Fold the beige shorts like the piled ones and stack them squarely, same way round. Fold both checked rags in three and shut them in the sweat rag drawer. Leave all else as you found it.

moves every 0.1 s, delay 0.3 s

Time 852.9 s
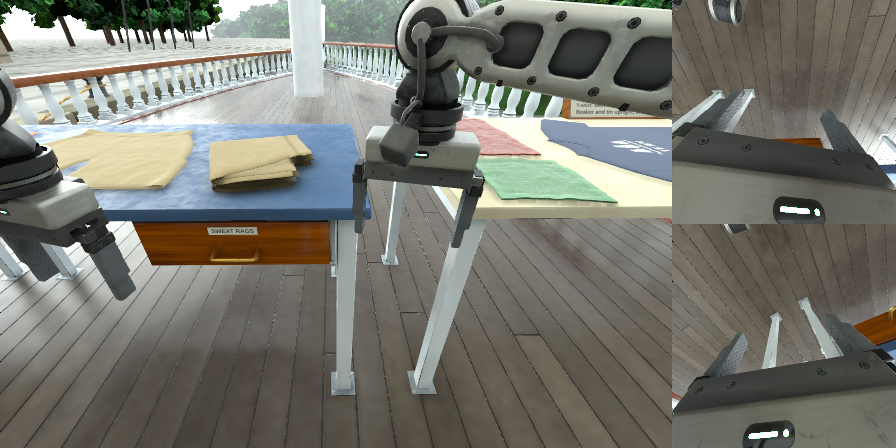C533 R521555326500600500403500525110e578510282 L423564314500600500403500525110e375538268 E515533

hold
E510499
E535497
E568494
E596491
E608490
E600491
E573493
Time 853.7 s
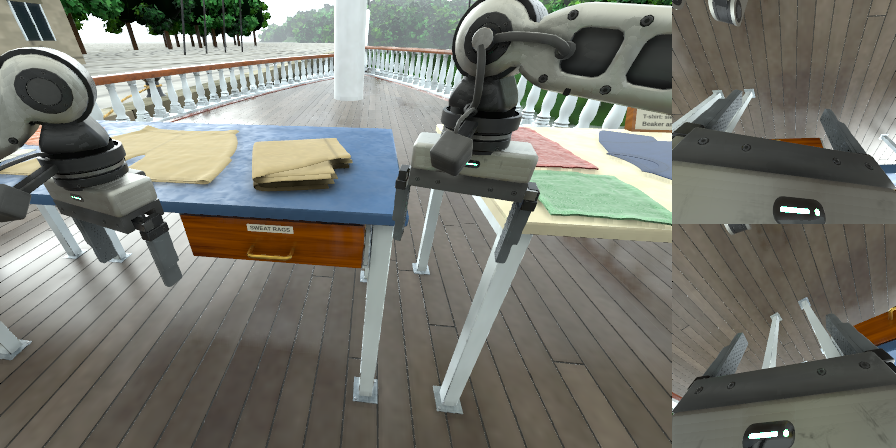C532 R538556321500600500409500542110e586510267 L439565326500600500409500542110e384539289 E525532

hold
hold
hold
hold
hold
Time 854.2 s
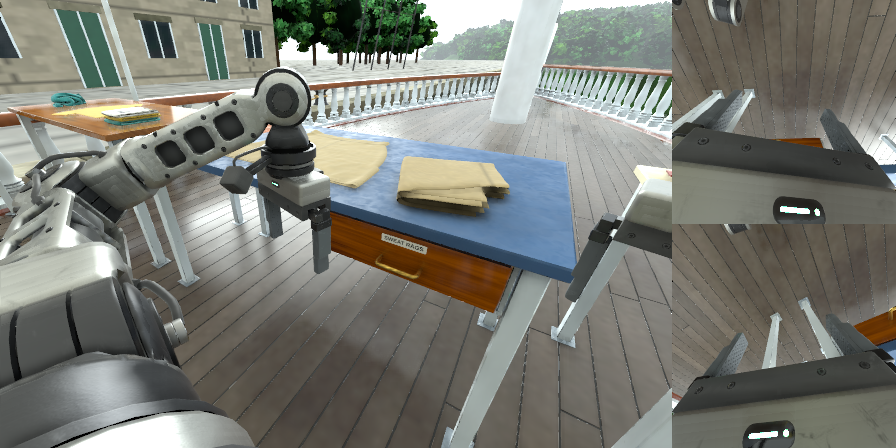C530 R573557296500600500435500576110e594511227 L485566342500600500435500576110e419540331 E549530

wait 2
R500499500 L500499500
R500496500e500496500 L500496500e500496500
R500491500e500490500 L500491500e500491500
R500486500e500486500 L500486500e500486500
R500482500e500483500 L500483500e500482500
R500479500e500480500 L500478500e500479500
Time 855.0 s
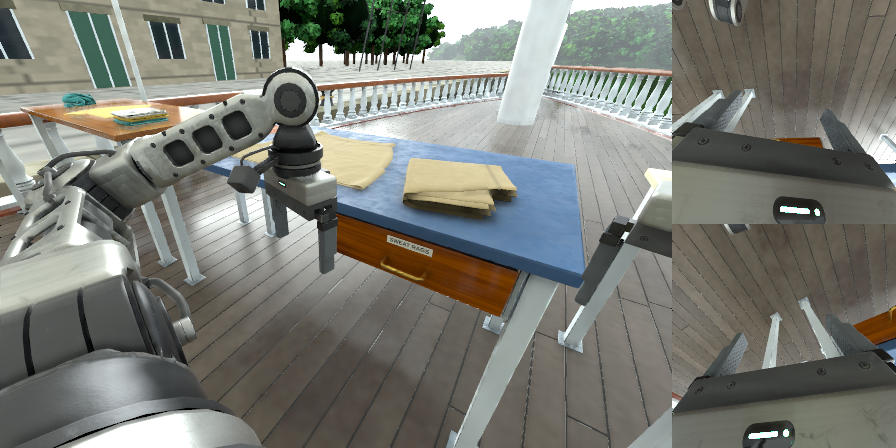C530 R574556295500600500436500576110e594512226 L486565342500600500436500577110e420540332 E550530

R500475500e499477500 L500475500e500475500
R500476500e499478500 L500476500e500476500
R500479500e500480500 L500479500e500479500
R500481500e500480500 L500480500e500480500
R500480500e500480500 L500480500e500480500
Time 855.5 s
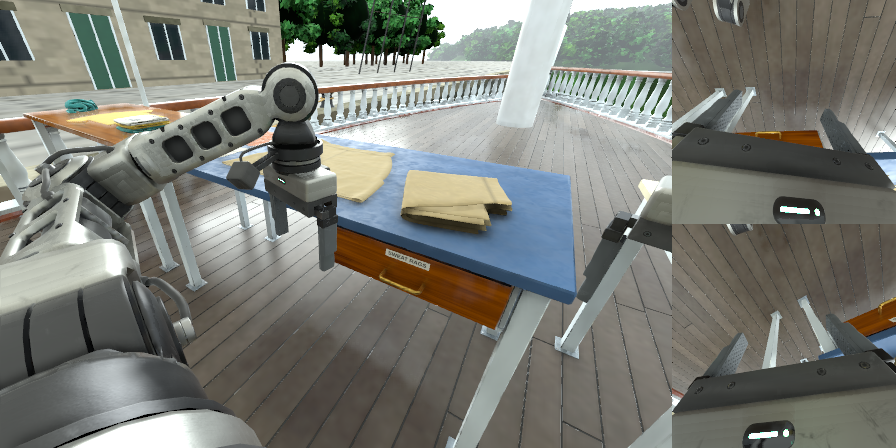C530 R574555295500600500436500576110e594512227 L486564342500600500436500577110e420539332 E550530

R500479500e500480500 L500480500e500480500
R500480500e500480500 L500481500e500481500
R500482500e500481500 L500482500e500482500
R500482500e500481500 L500482500e500482500
R500480500e500481500 L500480500e500480500
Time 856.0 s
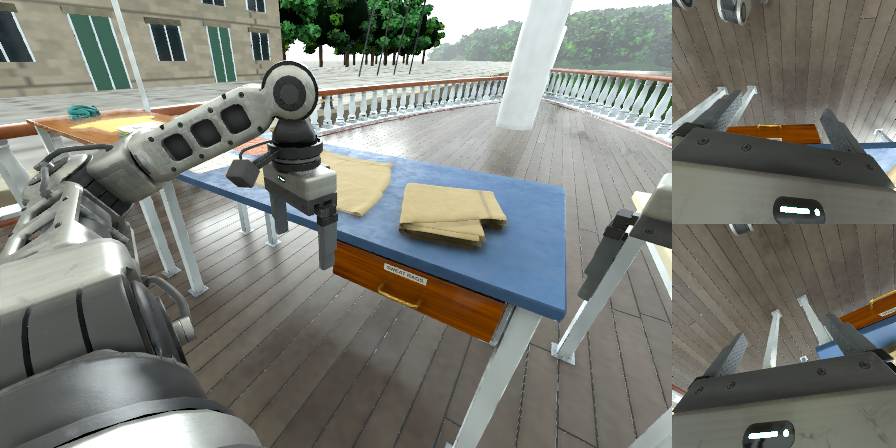C530 R574555295500600500436500576110e594512227 L486564342500600500436500577110e421539332 E550530

R500480500e500481500 L500480500e500480500
R500482500e500481500 L500481500e500481500
R500483500e500481500 L500482500e500482500
R500482500e500481500 L500483500e500482500
R500481500e500481500 L500481500e500481500
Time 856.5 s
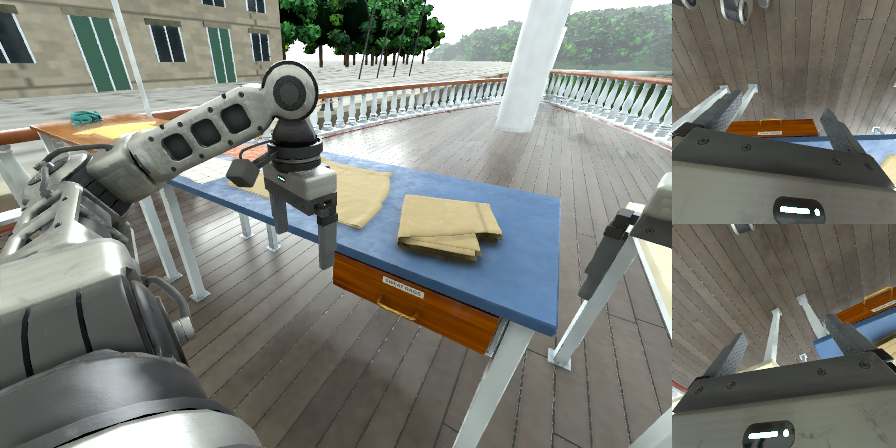C530 R574555295500600500436500576110e594512227 L486564342500600500436500577110e421539332 E550530

R500481500e500481500 L500481500e500482500
R500481500e500481500 L500481500e500482500
R500481500e500482500 L500482500e500481500
R500482500e500482500 L500482500e500481500
R500482500e500482500 L500482500e500482500
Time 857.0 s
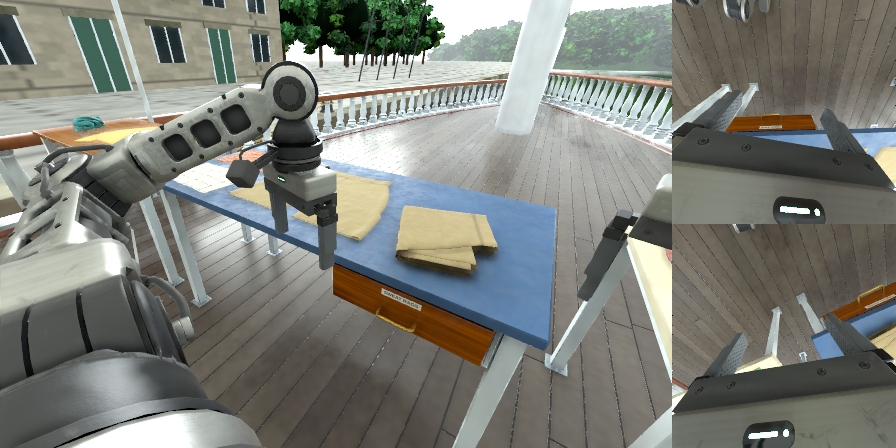C530 R574555295500600500436500576110e594512226 L486564342500600500436500577110e421539332 E550530

R500482500e500482500 L500482500e500482500
R500482500e500482500 L500482500e500482500
R500483500e501482500 L500482500e500482500
R500484500e501482500 L500484500e500484500
R500487500e501484500 L500488500e500488500
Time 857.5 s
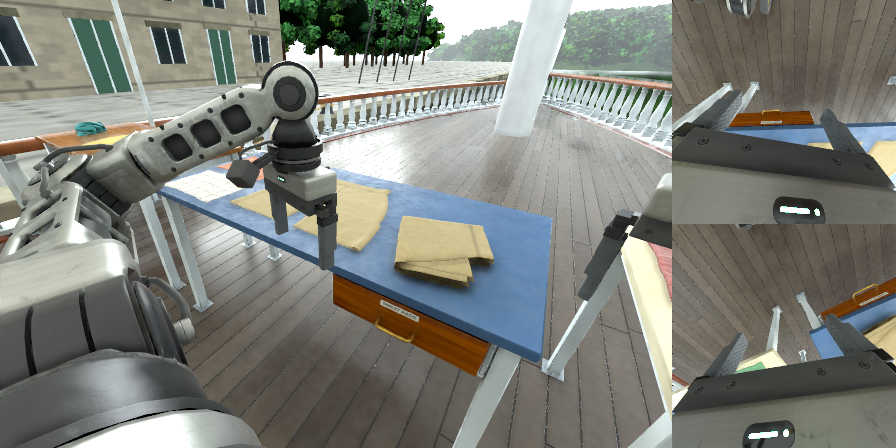C530 R574555295500600500436500576110e594511226 L486564342500600500436500577110e420539332 E550530

R500492500e501490500 L500492500e500492500
hold
L500499500
hold
hold
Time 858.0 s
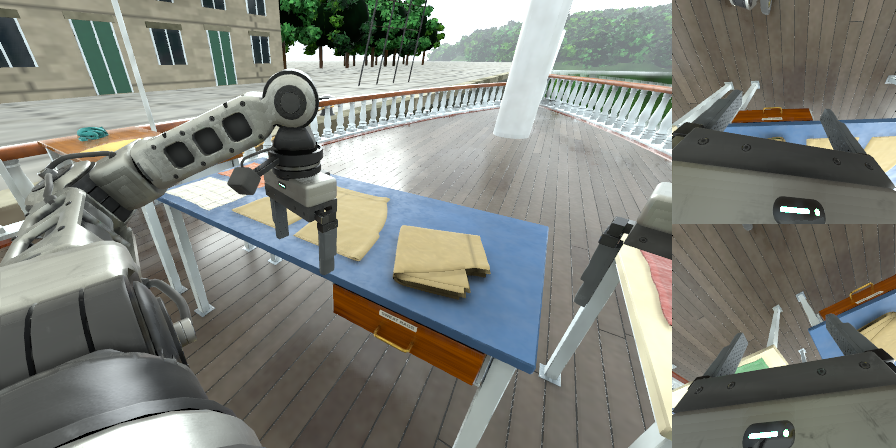C530 R574557295500600500436500576110e594512227 L486566342500600500436500577110e421540332 E550530

hold
E499501
E485512
E457534
E423560
E393583
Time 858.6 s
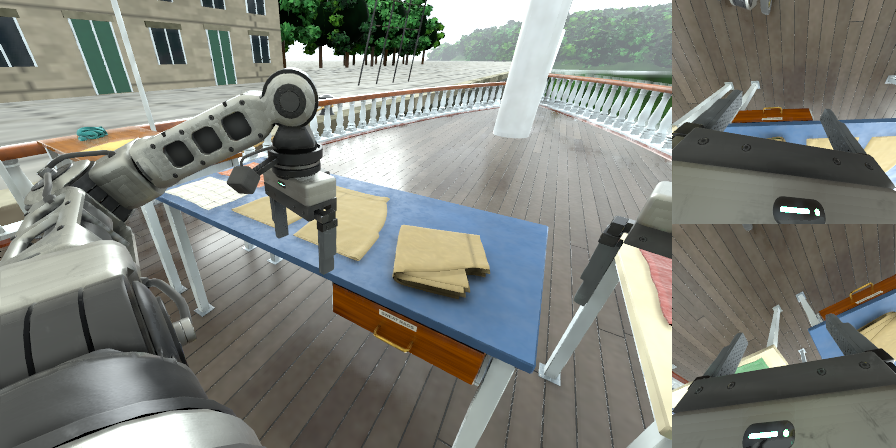C530 R574557295500600500435500576110e594511227 L485566342500600500435500576110e420540331 E550530

E375597
E372599
E385589
E412568
E448540
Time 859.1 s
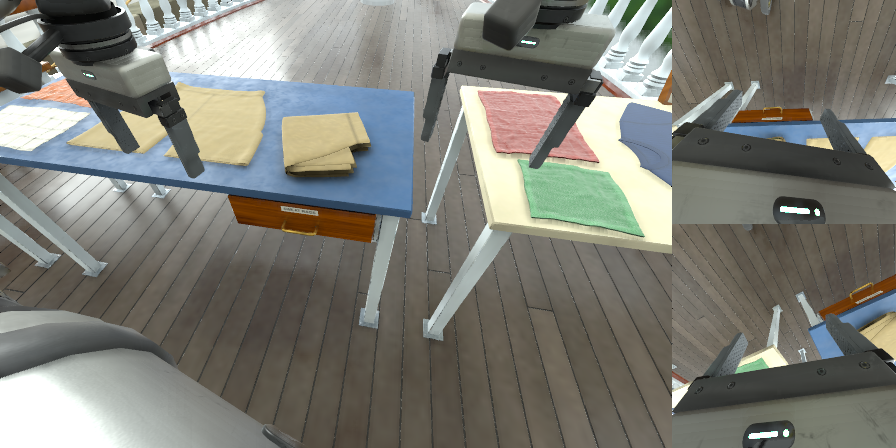C552 R534549326500600500407500537110e584504275 L434558326500600500407500537110e381532286 E522552

hold
hold
hold
hold
hold
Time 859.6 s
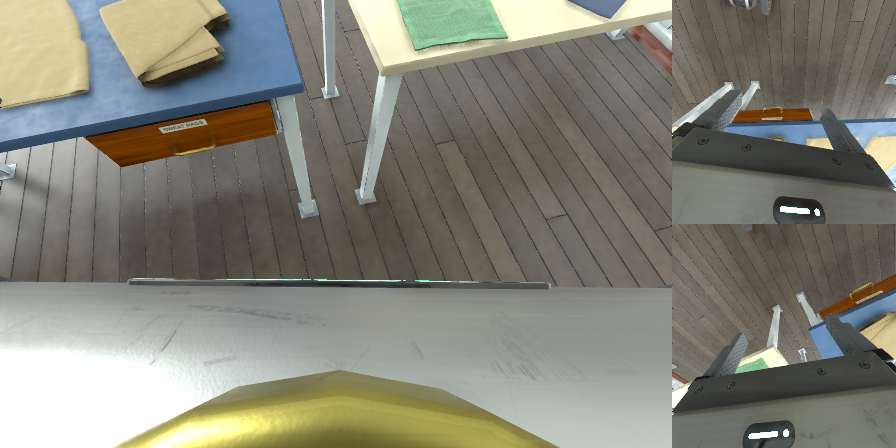C568 R496544337500600500400500500110e562499308 L404553300500600500400500501110e369527244 E500568

hold
L500500500500521500500
L500500500500543500500
L500500500500550500500
L500500500500550500500
L500500500500550500500
L500500500500550500500
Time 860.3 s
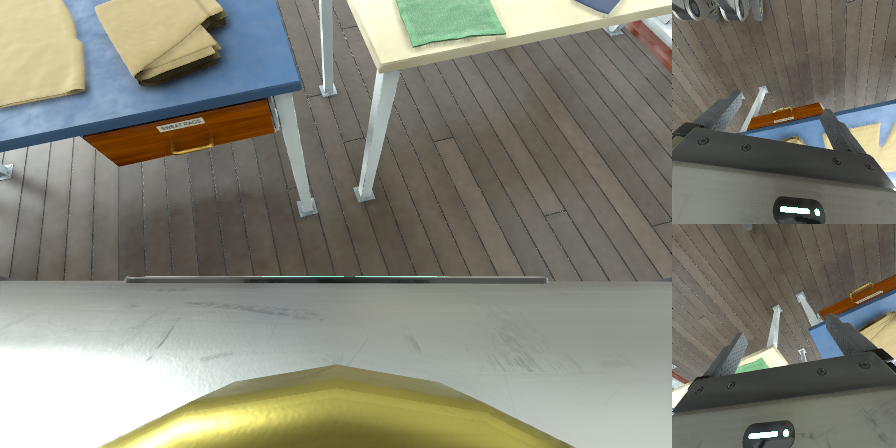C568 R496544337500600500400500500110e561499308 L403553299500600500405500532110e369527243 E500569

L500500500500550500500
L500499500500551500500
L500499500500551500500
L500500500500550500500
L500500500500550500500
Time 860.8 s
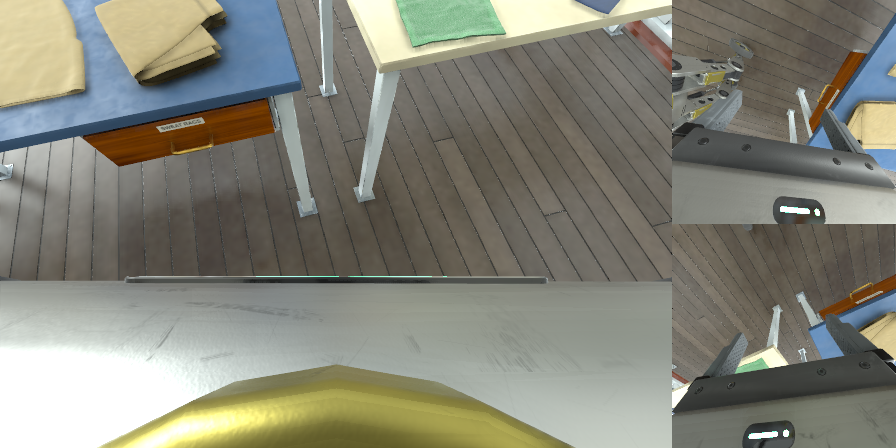C568 R496544337500600500400500500110e561499308 L403553299500600500471500596110e369528243 E500569

L500500500500547500500
L500500500500529500500
hold
L500500500500501500500
hold
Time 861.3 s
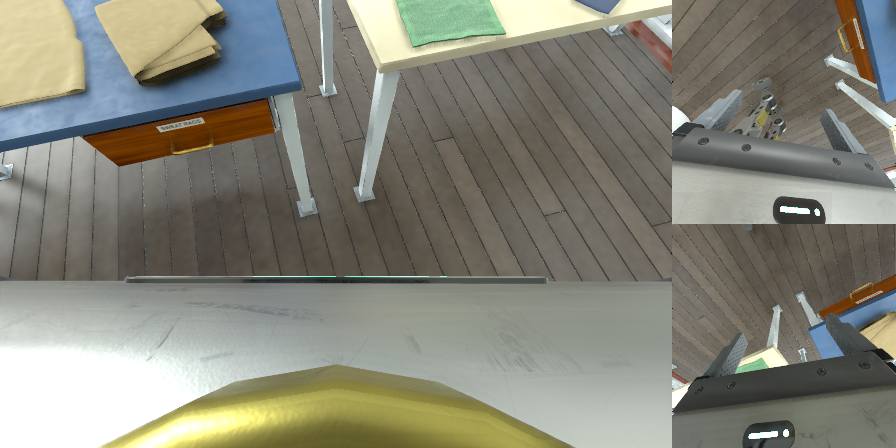C568 R496544337500600500400500500110e561499308 L403553299500600500560500580110e369528244 E500569

hold
B500500504
B500500512
B500500520
B500500528
R499500500 B500500536
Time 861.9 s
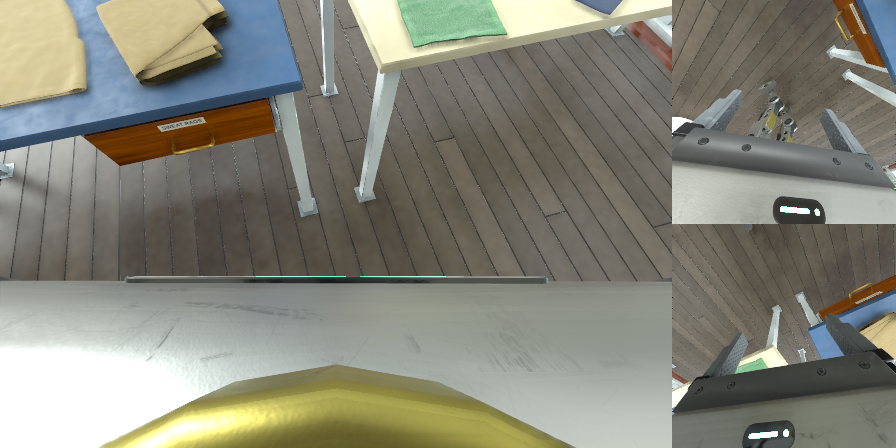C568 R496544337500600500400500500110e562499308 L403553299500600500567500574110e369528244 E500569

B500500543
L499500499 B500500550
B500500556
B500500562
R499500499 B500500567
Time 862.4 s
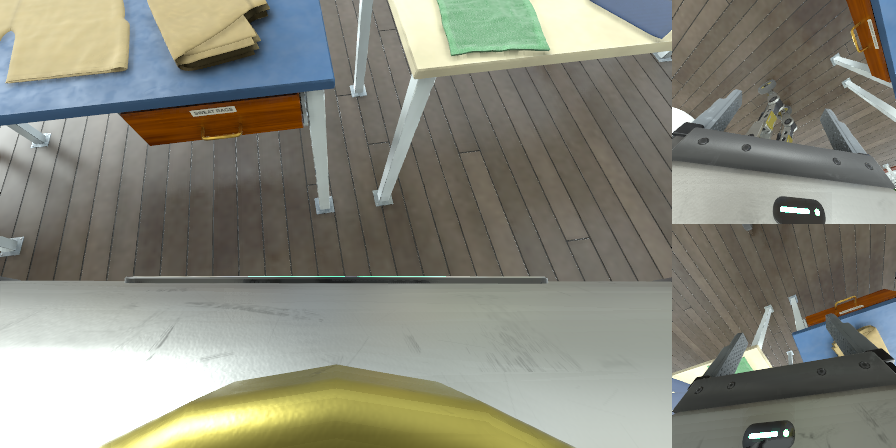C568 R496544337500600500400500500110e563499307 L403553299500600500567500574110e369528246 E500569

B500500571
B500500574
B500500577
B500500580
B500500581
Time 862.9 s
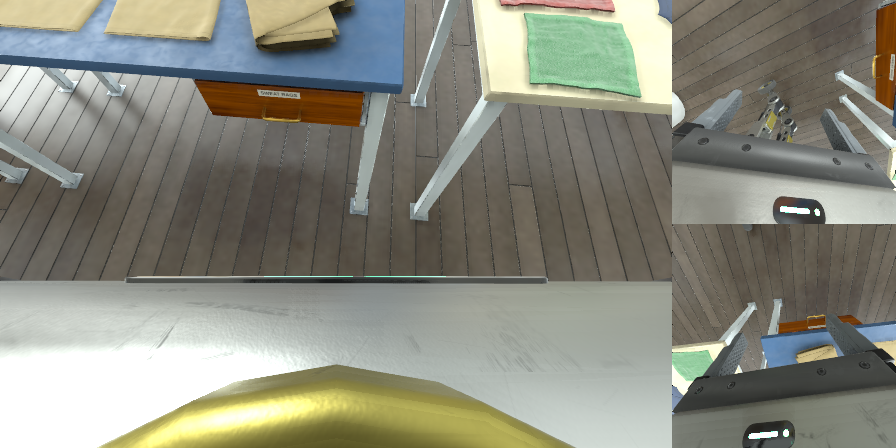C568 R495544337500600500400500500110e563499306 L403553299500600500567500574110e370528247 E500569

B500500581
B500500580
L500500499 B500500579
B500500577
L500500500 B500500574
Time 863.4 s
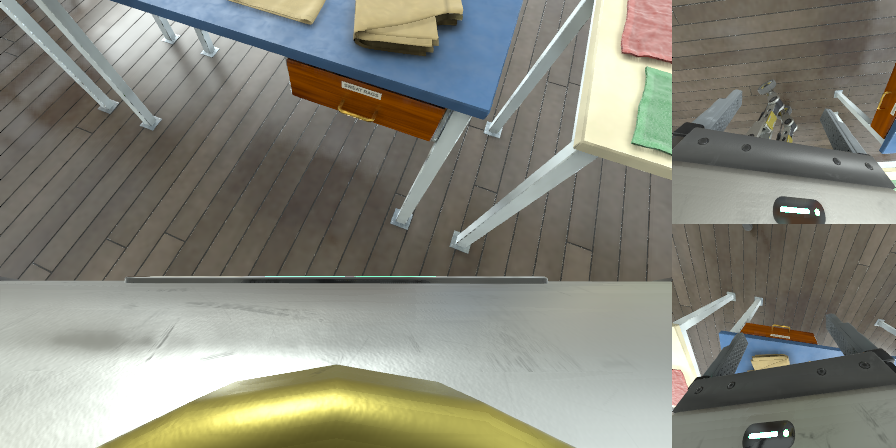C568 R495544337500600500400500500110e563499306 L403553299500600500567500574110e370529248 E500569

B500500570
B500500566
B500500560
B500500554
B500500548
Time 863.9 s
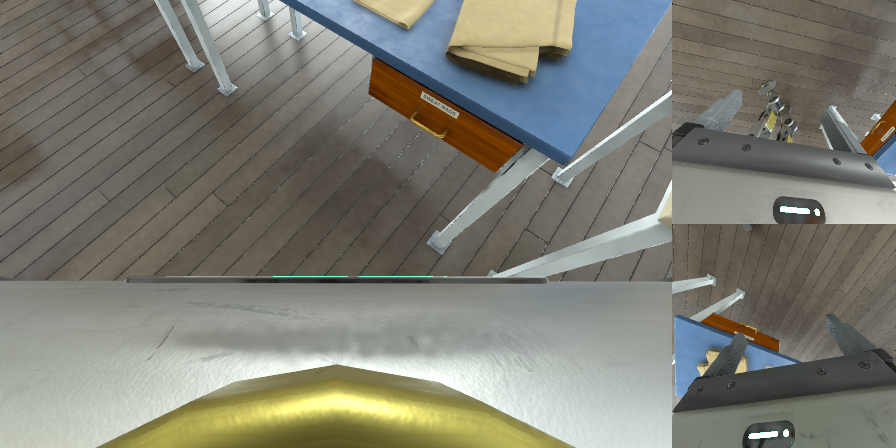C568 R495544337500600500400500500110e563499306 L403553299500600500567500574110e370529247 E500569

R501500500 B500500541
L500500501 B500500534
B500500526
L501500500 B500500518
R501500501 L501500500 B500500510
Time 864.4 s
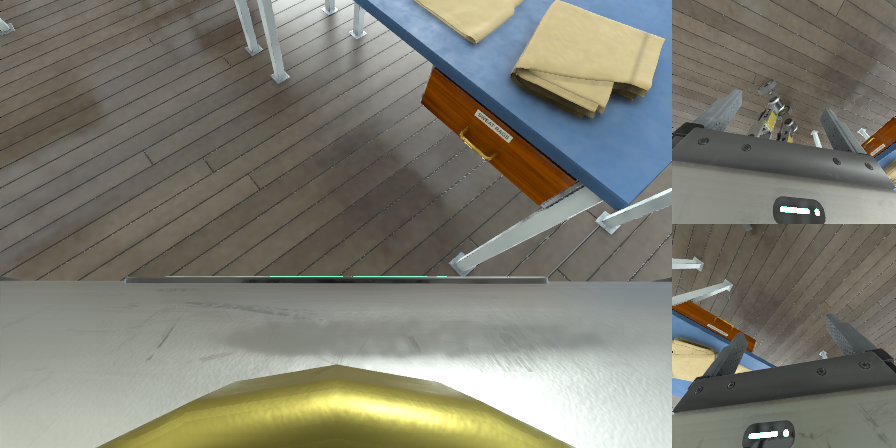C568 R496544337500600500400500500110e562499307 L403553299500600500567500574110e369529245 E500569

B501500503
R501500500 B505500500
L500500501 B511500499
B517500500
B523500500
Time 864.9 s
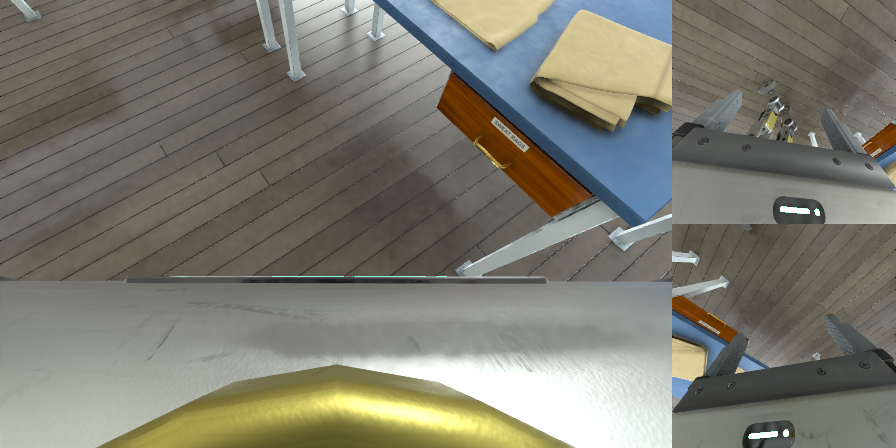C568 R496544337500600500400500500110e561499308 L403553299500600500567500574110e369528243 E500569

B529500500
B534500500
B539500500
B544500500
B548500500
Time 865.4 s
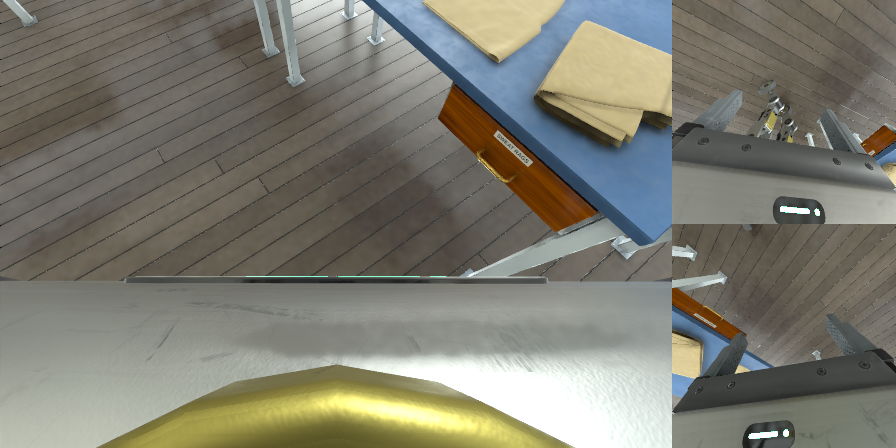C568 R496544337500600500400500500110e561499306 L403553300500600500567500574110e369527242 E500569

B553500500
B557500500
B560500500
B563500500
B566500500
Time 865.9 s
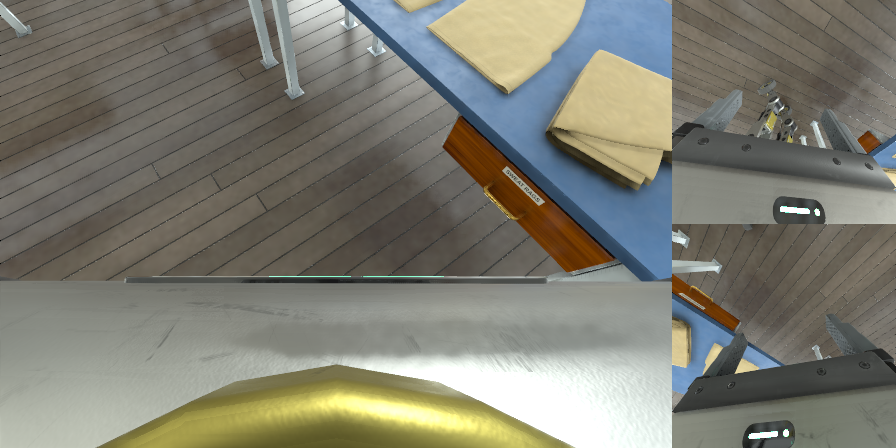C568 R496544337500600500400500500110e561499305 L403553300500600500567500574110e369527241 E500569

B568500500
B570500500
B571500500
B572500500
B572500500
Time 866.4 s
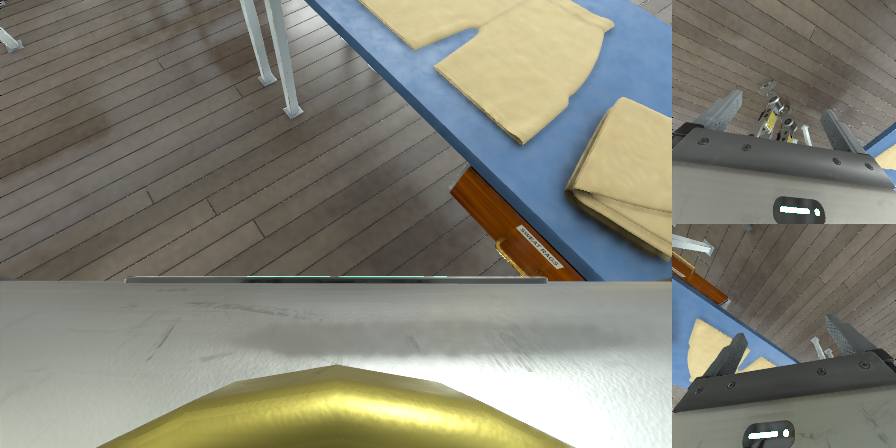C568 R496544337500600500400500500110e561499304 L403553299500600500567500574110e369527240 E500569

B572500500
B572500500
B570500500
B568500500
B566500499
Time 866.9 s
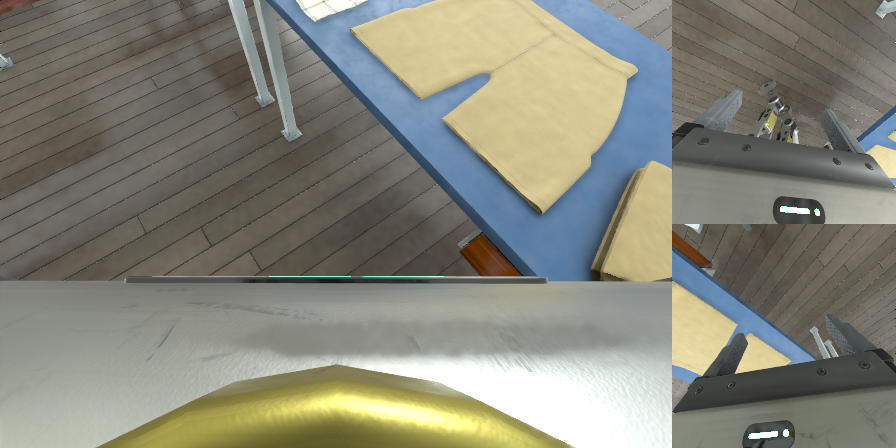C568 R496544337500600500400500500110e561499304 L403553299500600500567500574110e369527240 E500569

B564500499
B560500500
B557500501
B553500500
B549500500
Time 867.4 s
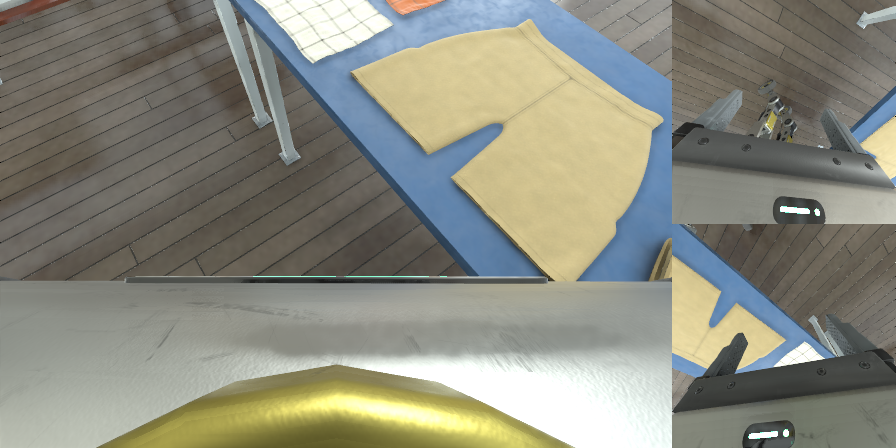C568 R496544337500600500400500500110e561499304 L403553299500600500567500574110e369527240 E500569

B544500500
B539500500
B534500500
B528500500
B522500500
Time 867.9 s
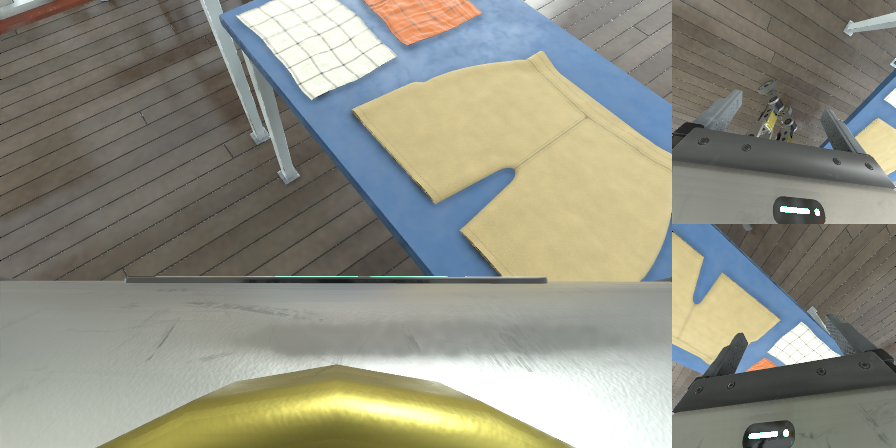C569 R496544337500600500400500500110e561499306 L403553299500600500567500574110e369527241 E500569

B517500500
B512500500
hold
hold
hold
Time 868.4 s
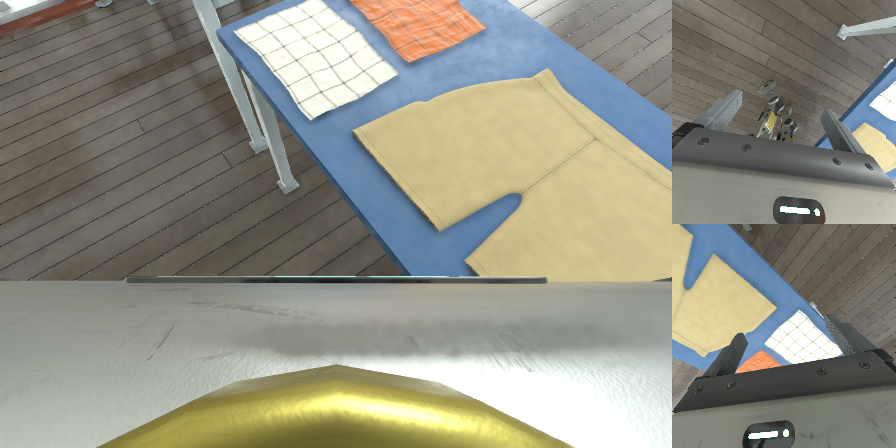C568 R496544337500600500400500500110e561499307 L403553299500600500567500574110e369527243 E500569

hold
hold
E496498
E477488
E446472
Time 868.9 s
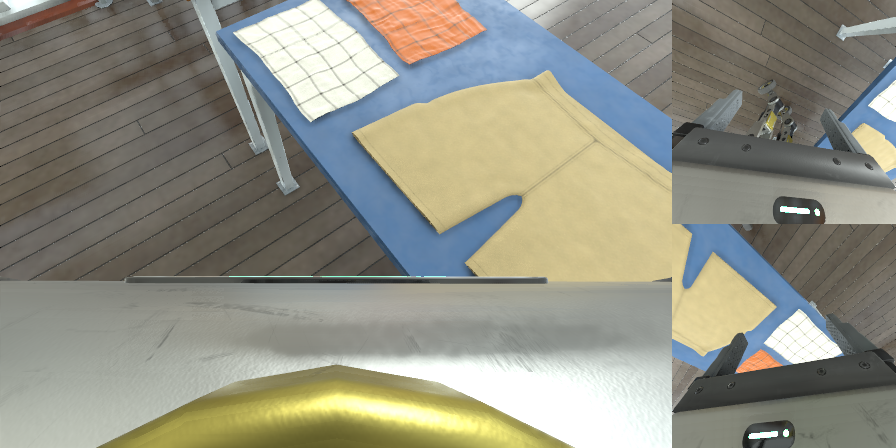C568 R496544337500600500400500500110e561499308 L403553299500600500567500574110e369527243 E500569

E412454
E387440
E377435
E384439
E408452
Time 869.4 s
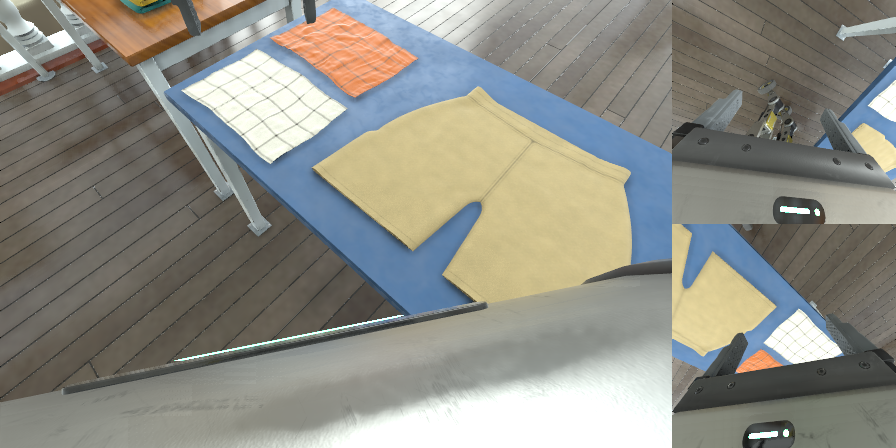C561 R471546330500600500403500475110e541501319 L391555271500600500546500589110e371529209 E486561

E444470
hold
hold
hold
hold
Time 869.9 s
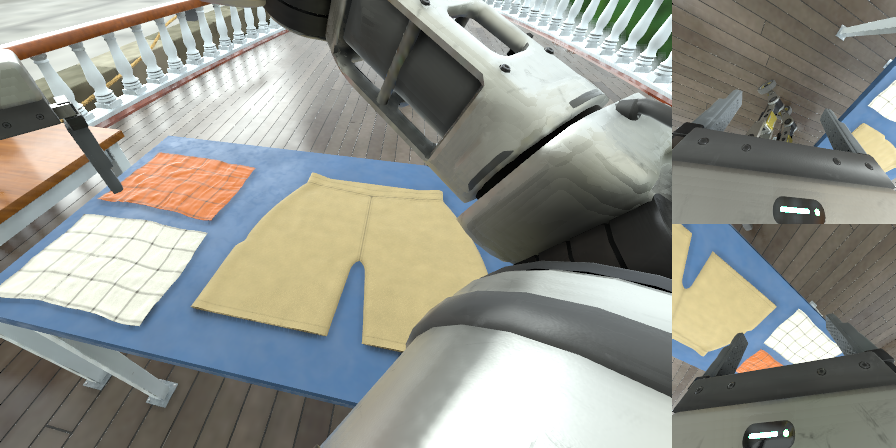C545 R427551300500600500428500431110e494506325 L386560209500600500497500600110e400534145 E456546

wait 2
R505503507501508501500
R511506514502515503496
R513507517502517503500
R513507517502518503500
R511508516502518503500
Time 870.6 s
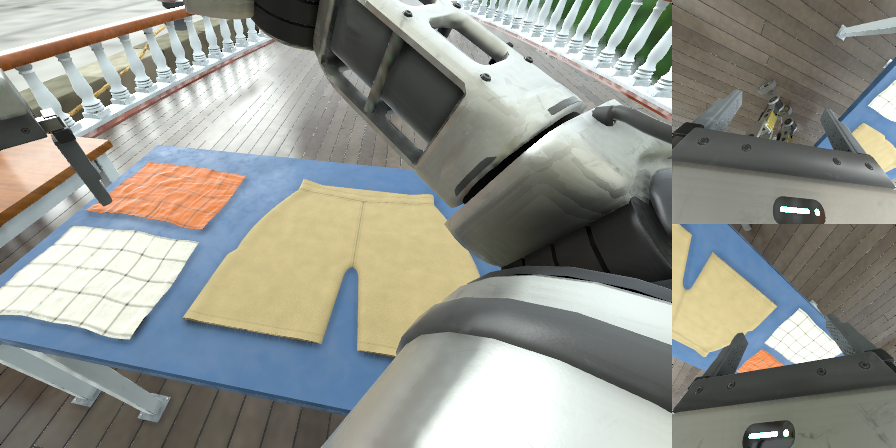C545 R426552300500600501426500433110e493506326 L386560207500600500495500600110e402535143 E455545

R512508516502518503495
R512508517502518503500
R512507517502517503500
R511507517502517503500
R511508517503518503496
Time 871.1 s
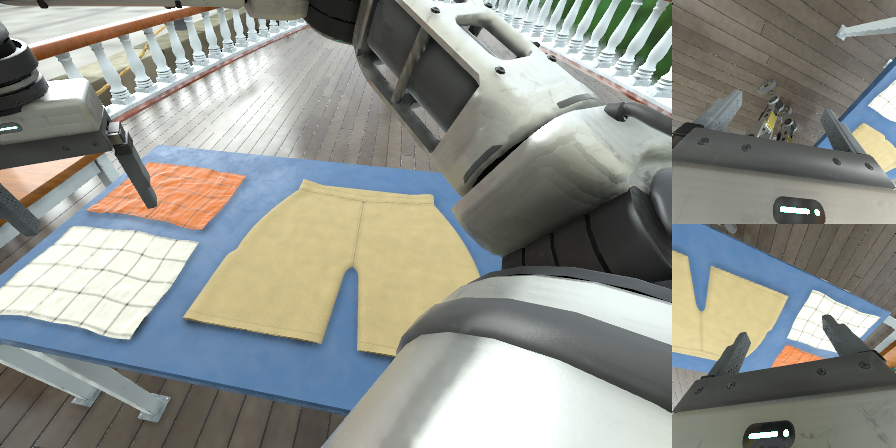C545 R433556309494600506408497461101e503507333 L386560207500600500495500600110e402535143 E455545

R512508517503518503500
R511508517502517503500
R511508517502517503500e514498504
R511508517502517503496e513499504
R510508517502517503500e512502504
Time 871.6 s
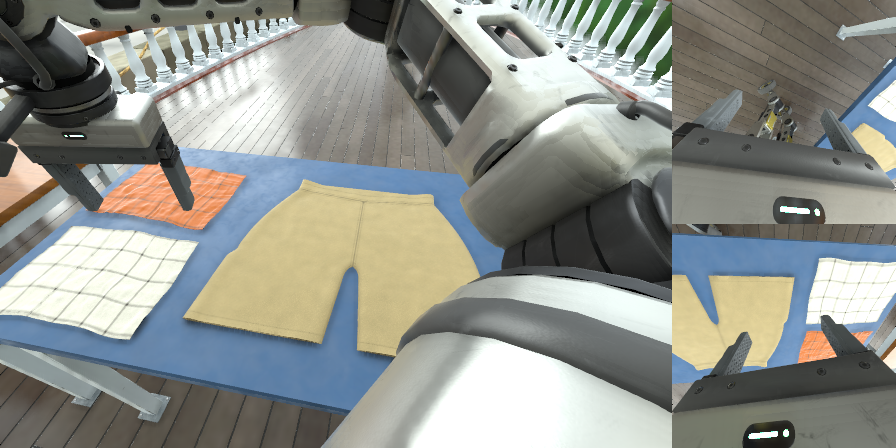C545 R440560319491599513400492494097e512508337 L386560207500600500495500600110e402535143 E455545

R510509517502518503500
R510508517502518503500
R510508517502517503496
R510509518503517503500
R509509517503518503500
